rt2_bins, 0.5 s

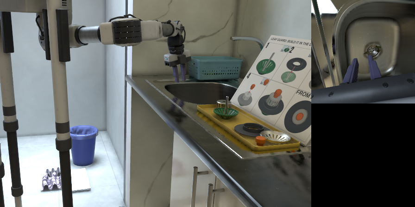R 632 -356 903, 18 -11 -98, 86 -48 21, 25. Base. Camera -646 -1026 1196, 82 51 -28, 54 -84 4

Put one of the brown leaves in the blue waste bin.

0 156 58 71 123 125 130 197 128 128 128
